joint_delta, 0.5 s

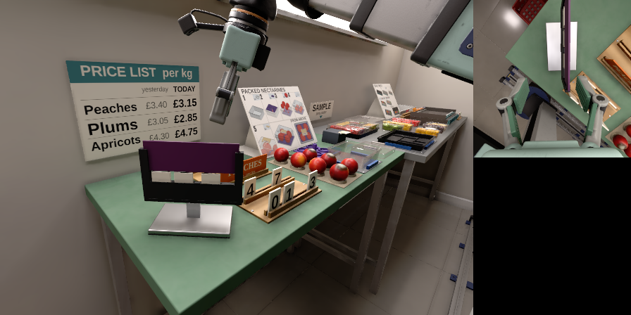R joints 86 111 54 49 10 -98 -35, 131 -573 252, 19 -21 -96, -75 -66 -1, 70. Torso joints 639. Base. Camera 423 -257 321, -69 -64 -33, -69 72 3

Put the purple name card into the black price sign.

done
